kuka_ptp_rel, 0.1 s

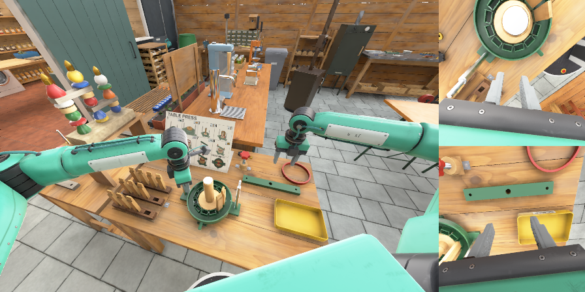R joints 101 74 -107 118 -90 83 -112, 482 -391 222, 0 0 -100, -41 -91 0, 60. L joints 84 25 -88 114 84 -91 3, 467 26 216, 0 -1 -100, -100 -6 0, 27. Torso joints 677. Base. Camera 136 -22 694, 72 -17 -67, -24 -97 0

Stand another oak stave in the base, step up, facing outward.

L: PTP_REL {A1 -0.40, A2 2.13, A3 -0.35, A4 -1.14, A5 -0.50, A6 0.63, A7 -7.11}
